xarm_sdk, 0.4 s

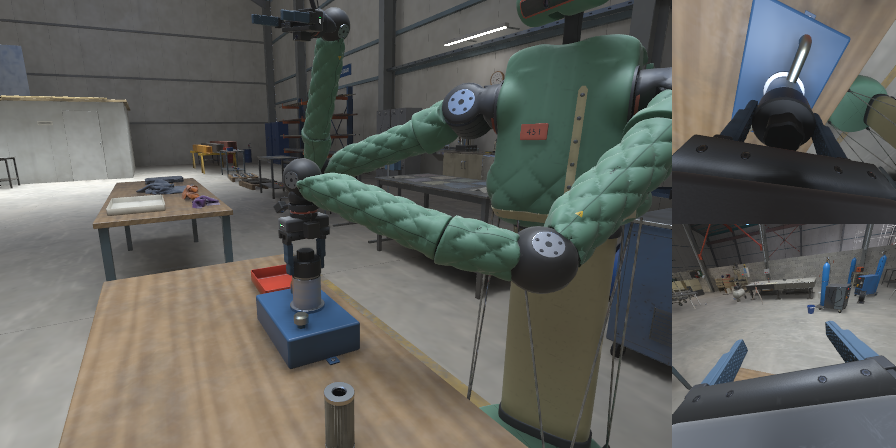R 554 -559 749, 99 -12 -7, -11 -99 13, 110. L 613 -414 173, 0 0 -100, -96 29 0, 71. Camera 1231 201 476, -75 -63 -23, -64 77 -2
right.set_servo_cartesian([554.5, -558.6, 748.8, 118.7, -81.4, 54.8])
right.set_gripper_position(850)
left.set_servo_cartesian([612.8, -414.3, 172.7, -179.9, 0.0, -106.6])
left.set_gripper_position(550)

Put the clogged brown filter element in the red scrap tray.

right.set_servo_cartesian([555.3, -557.7, 748.7, 118.1, -81.4, 55.4])
left.set_servo_cartesian([616.0, -412.6, 177.4, -180.0, 0.1, -100.6])
left.set_gripper_position(474)
